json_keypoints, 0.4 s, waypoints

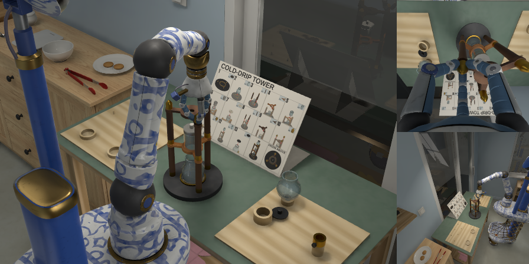R 453 161 324, 0 0 -100, 50 87 0, 16, tips 0 -16 146, 12 8 146, -15 8 146. Base. Camera -554 -838 1256, 58 58 -57, 70 -72 -1
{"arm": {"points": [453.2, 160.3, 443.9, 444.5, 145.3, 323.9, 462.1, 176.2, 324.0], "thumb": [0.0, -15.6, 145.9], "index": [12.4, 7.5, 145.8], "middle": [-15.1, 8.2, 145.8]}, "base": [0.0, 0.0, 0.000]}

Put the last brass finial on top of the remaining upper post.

{"arm": {"points": [452.8, 160.0, 435.7, 447.8, 151.6, 315.7, 458.0, 169.4, 315.8], "thumb": [0.0, -3.7, 140.0], "index": [-1.4, 0.4, 138.2], "middle": [-0.9, -1.5, 137.8]}}
